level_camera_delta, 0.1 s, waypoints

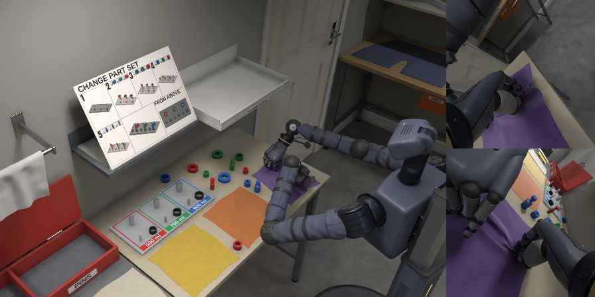R 292 1417 1661, -10 99 7, -68 -1 -74, 0, tips 15 30 123, 20 43 123, 5 43 124, -12 47 121, -28 49 109. L 400 1417 1562, -8 99 10, -67 2 -74, 0, tips 18 -53 116, 19 -61 124, 5 -38 120, -12 -47 121, -28 -88 110. Base. Camera 1431, 3 62 79, 100 -4 0

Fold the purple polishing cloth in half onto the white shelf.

R499502499500500500500t505538482i498483491m500493496r500500500l501500500 L500500500500500500500t500499500i501506498m499490503r498491502l500498499 B500500500
